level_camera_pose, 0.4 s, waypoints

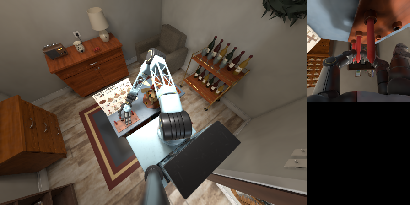R -356 1061 406, -46 64 -61, 78 -3 -62, 6, tips 0 -17 175, 30 110 169, 0 13 178, -30 113 166. Camera 1150, 0 87 49, 100 0 0
R411765351454564439578497438006t500500500i500500500m500500500r500500500

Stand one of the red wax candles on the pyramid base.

R415757351451566443575499434000t500525488i500499501m500462477r500491506
